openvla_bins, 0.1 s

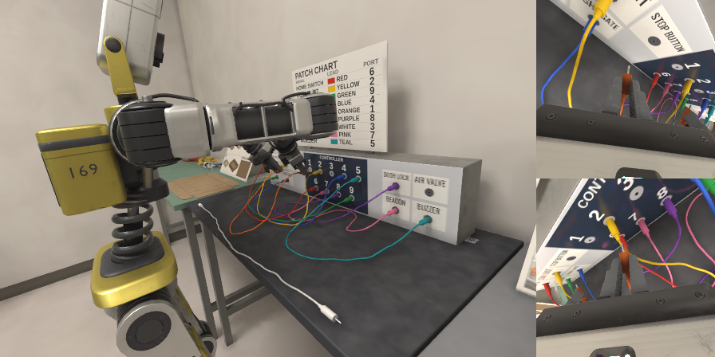R 129 -31 919, 48 57 66, 29 61 -74, 13. L 41 -40 1059, 71 64 31, 61 -33 -72, 13. Base. Camera 371, -12 -96 -26

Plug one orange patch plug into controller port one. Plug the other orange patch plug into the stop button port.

128 127 144 130 117 124 1 138 126 129 128 140 127 1 128 128 128
